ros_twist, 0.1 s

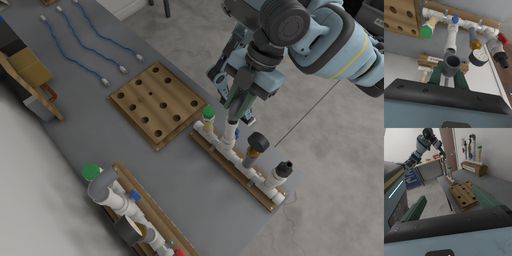R 392 -231 1147, 20 96 -18, 98 -21 -1, 110. L 514 408 1151, 44 5 -89, -10 99 0, 26. Base. Camera 754 592 1637, -24 -38 -89, -79 61 -5

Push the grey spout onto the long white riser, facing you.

right_twist: {linear: {x: 0.000, y: 0.000, z: 0.000}, angular: {x: 0.00, y: 0.00, z: 0.00}}
right_gripper: {position: 0.110}
left_twist: {linear: {x: 0.012, y: -0.003, z: -0.041}, angular: {x: 0.00, y: 0.00, z: 0.00}}
left_gripper: {position: 0.001}
cmd_vel: {linear: {x: 0.000, y: 0.000}, angular: {z: 0.00}}
